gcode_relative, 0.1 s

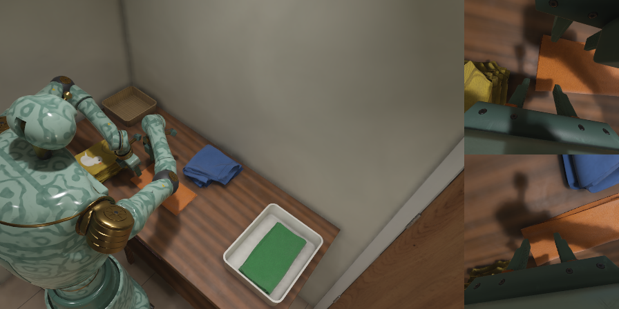R 493 58 74, -6 -6 -100, -9 -99 6, 48. L 402 97 66, 19 -7 -98, -8 -99 6, 48. Base. Camera -138 -698 1249, 57 34 -75, 61 -78 10

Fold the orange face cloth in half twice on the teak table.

T1 G91 G1 X-1.3 Y6.4 Z-4.9 A-0.5 B0.1 C0.9 S48.1
T2 G91 G1 X0.0 Y-0.1 Z-3.3 A-0.5 B0.0 C0.8 S47.5
